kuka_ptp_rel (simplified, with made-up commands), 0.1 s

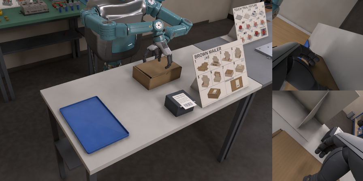R joints 109 12 -91 90 66 -83 79, 565 4 131, -10 0 -100, 100 1 -10, 60, tips 15 9 125, 21 85 125, 4 84 126. L joints 71 43 -68 122 80 -50 -29, 425 21 65, 21 -26 -94, 10 97 -24, 73, tips 15 -3 125, 21 -90 125, 4 -91 126. Torso joints 219. Base. Camera 1506 -939 905, -63 50 -60, 59 81 6

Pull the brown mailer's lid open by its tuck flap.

R: PTP_REL {A1 -0.91, A2 -1.13, A3 0.58, A4 -4.24, A5 2.58, A6 -0.09, A7 -3.43}
R: GRIP(60.4)
L: PTP_REL {A1 0.01, A2 0.02, A3 0.00, A4 0.15, A5 -0.13, A6 -0.02, A7 0.17}
L: GRIP(72.7)
